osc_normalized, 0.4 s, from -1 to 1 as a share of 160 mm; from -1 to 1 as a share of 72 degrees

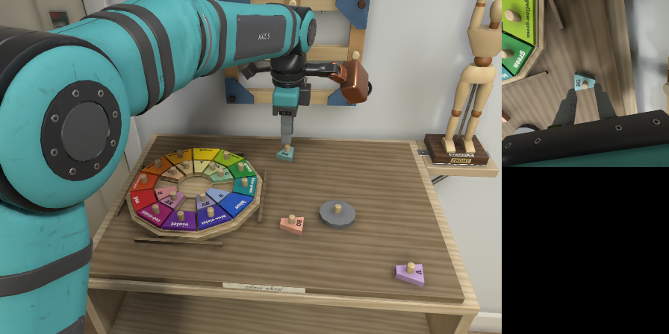R 822 -188 72, 0 0 -100, 100 0 0, 30. Camera 81 -276 541, 78 18 -60, 20 -98 -4

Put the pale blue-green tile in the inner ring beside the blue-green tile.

[-0.004, -0.004, -0.097, 0.000, 0.000, 0.000, 0.46]
